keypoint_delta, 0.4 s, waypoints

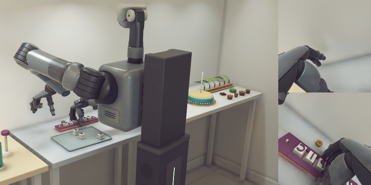R -307 739 1826, 0 100 1, -68 0 73, 47, tips 17 15 124, 26 78 125, 6 78 124, -14 43 56. L -467 657 1747, -1 100 1, 93 1 -36, 96, tips 17 11 122, 29 -105 124, 6 -98 125, -13 -40 67. Base. Camera 763, 1 29 96, 100 -4 0

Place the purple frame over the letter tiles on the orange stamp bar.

R500501500490501511510501490t500504500i500498499m500498500r500500500 L500500500492501503507501498t500493501i499507501m500503499r500500500 B500500500
